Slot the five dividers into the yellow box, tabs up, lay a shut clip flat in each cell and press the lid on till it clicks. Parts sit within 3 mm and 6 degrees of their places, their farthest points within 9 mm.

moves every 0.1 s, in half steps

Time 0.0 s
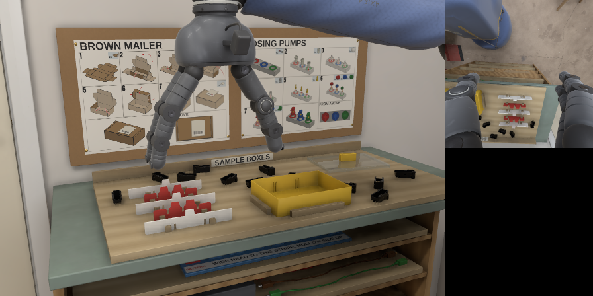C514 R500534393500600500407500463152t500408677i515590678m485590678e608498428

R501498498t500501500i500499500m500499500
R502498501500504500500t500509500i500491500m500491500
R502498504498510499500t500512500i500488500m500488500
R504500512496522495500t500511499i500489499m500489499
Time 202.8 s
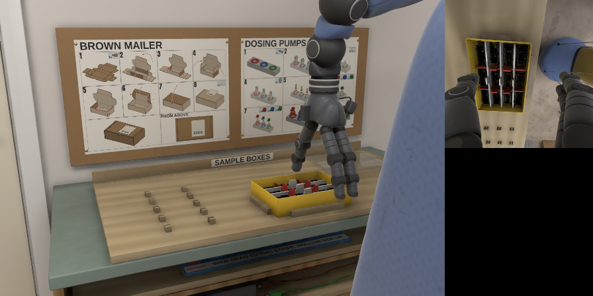C514 R554569463500600500538500407152t500408677i515591678m485591678e656451485

R551502520e560514494
R530508509e533514499
R509506501
R501502498
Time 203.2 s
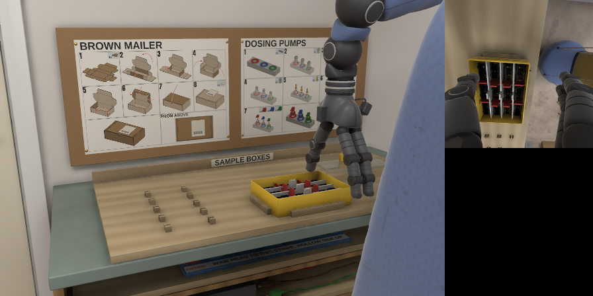C514 R562570466499600500538500408152t500408677i515591678m485591678e664453485

hold
hold
hold
hold
R498500496
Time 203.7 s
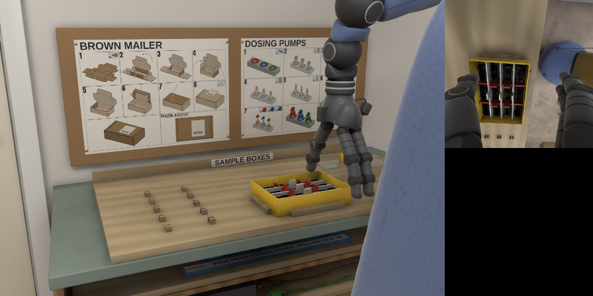C514 R562570466500600500538500407152t500408677i515591678m485591678e664453485

R499504494
R499508494
R499508497
R498508499
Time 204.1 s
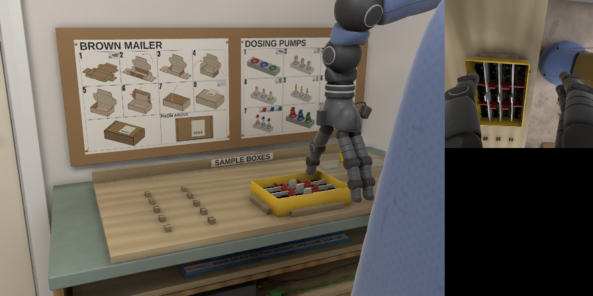C514 R562572466500600500538500407152t500408677i515591678m485591678e663454485

R498508499
R499510497498500499500
R499510497
R499510497
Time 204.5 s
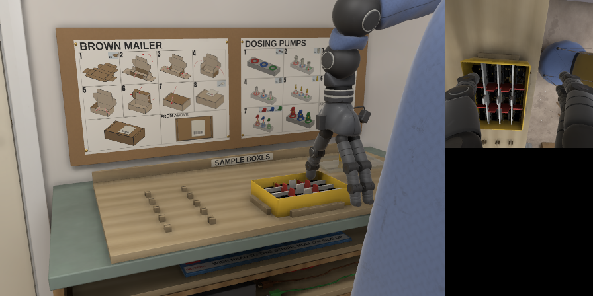C514 R562575466500600499538499407152t500408677i515591678m485591678e663456487

R499508497
R499508497
R499506497
hold
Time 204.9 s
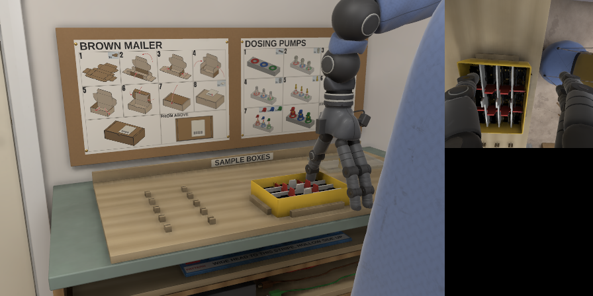C514 R562577466500600499538499407152t500408677i515591678m485591678e662457487

R499500497
R502500501
R503500502
hold
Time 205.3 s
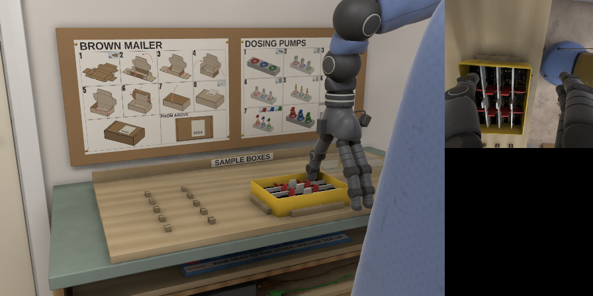C514 R563577466500600500538500407152t500407676i515591678m485591678e663457487

hold
hold
R498494499
R498490499
R499482497e509490494
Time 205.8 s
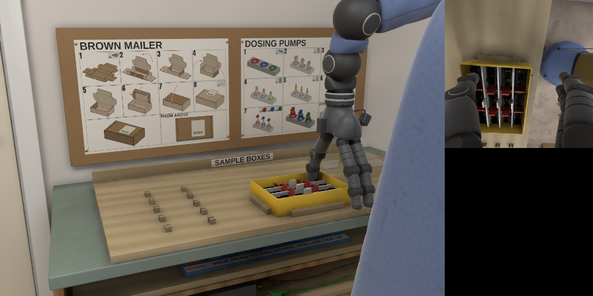C514 R562576466500600500538500407152t500408676i515591678m485591678e663457487

R499474497
R499470497
R499474497
R502476492
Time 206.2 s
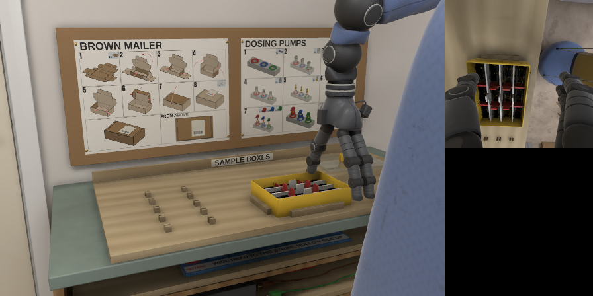C514 R563571466500600500538500407152t500408677i515591678m485591678e664454485

R507480485
R514488473
R519496465502500501500
R516502470
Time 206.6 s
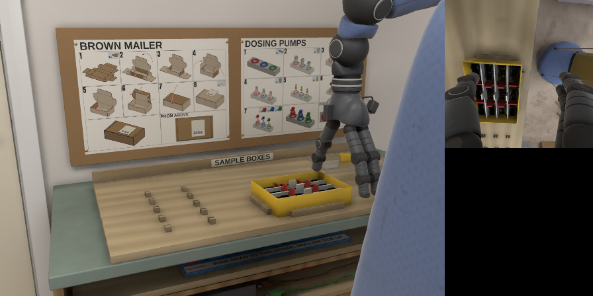C514 R565569462500600500538500407152t500408677i515591678m485591678e667453484

R510506480
Re503502499
hold
hold
